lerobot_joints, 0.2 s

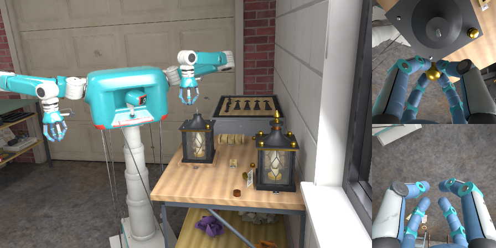R joints 71 100 -66 133 -78 82 -64, 317 -377 225, 0 0 -100, 40 -92 0, 22, tips 0 -18 123, 18 0 124, 0 18 124, -17 0 123. L joints 89 72 -62 120 -70 98 138, 367 243 314, 0 0 -100, 39 92 1, 15, tips 0 13 122, 14 0 122, 0 -16 123, -14 0 122. Torso joints 524. Base. Camera 1685 -244 645, -90 32 -30, 35 94 -6
{"right_j1.pos": 70.5, "right_j2.pos": 100.0, "right_j3.pos": -66.0, "right_j4.pos": 132.5, "right_j5.pos": -77.7, "right_j6.pos": 81.5, "right_j7.pos": -64.4, "right_grip.pos": 18, "right_thumb_x.pos": 0.0, "right_thumb_y.pos": -17.8, "right_thumb_z.pos": 123.2, "right_index_x.pos": 18.3, "right_index_y.pos": 0.0, "right_index_z.pos": 123.5, "right_middle_x.pos": 0.0, "right_middle_y.pos": 18.0, "right_middle_z.pos": 123.6, "right_ring_x.pos": -17.4, "right_ring_y.pos": 0.0, "right_ring_z.pos": 123.1, "left_j1.pos": 89.3, "left_j2.pos": 71.5, "left_j3.pos": -61.9, "left_j4.pos": 120.5, "left_j5.pos": -70.1, "left_j6.pos": 97.6, "left_j7.pos": 138.0, "left_grip.pos": 12, "left_thumb_x.pos": 0.0, "left_thumb_y.pos": 12.7, "left_thumb_z.pos": 122.4, "left_index_x.pos": 14.4, "left_index_y.pos": 0.0, "left_index_z.pos": 122.2, "left_middle_x.pos": 0.0, "left_middle_y.pos": -15.8, "left_middle_z.pos": 122.5, "left_ring_x.pos": -14.2, "left_ring_y.pos": 0.0, "left_ring_z.pos": 121.8, "t1.pos": 524.4, "forward.pos": 0.0, "left.pos": 0.0, "turn_left.pos": 0.0}

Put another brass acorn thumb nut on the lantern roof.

{"right_j1.pos": 70.5, "right_j2.pos": 100.0, "right_j3.pos": -66.0, "right_j4.pos": 132.5, "right_j5.pos": -77.7, "right_j6.pos": 81.5, "right_j7.pos": -64.4, "right_grip.pos": 18, "right_thumb_x.pos": 0.0, "right_thumb_y.pos": -18.4, "right_thumb_z.pos": 122.6, "right_index_x.pos": 18.2, "right_index_y.pos": 0.0, "right_index_z.pos": 123.6, "right_middle_x.pos": 0.0, "right_middle_y.pos": 17.9, "right_middle_z.pos": 123.7, "right_ring_x.pos": -17.8, "right_ring_y.pos": 0.0, "right_ring_z.pos": 123.2, "left_j1.pos": 89.5, "left_j2.pos": 67.2, "left_j3.pos": -63.4, "left_j4.pos": 119.8, "left_j5.pos": -72.0, "left_j6.pos": 96.4, "left_j7.pos": 143.4, "left_grip.pos": 0, "left_thumb_x.pos": 0.0, "left_thumb_y.pos": -8.1, "left_thumb_z.pos": 108.4, "left_index_x.pos": -14.4, "left_index_y.pos": 0.0, "left_index_z.pos": 101.4, "left_middle_x.pos": 0.0, "left_middle_y.pos": 14.3, "left_middle_z.pos": 101.1, "left_ring_x.pos": 13.7, "left_ring_y.pos": 0.0, "left_ring_z.pos": 103.0, "t1.pos": 524.4, "forward.pos": 0.1, "left.pos": 0.0, "turn_left.pos": 0.0}
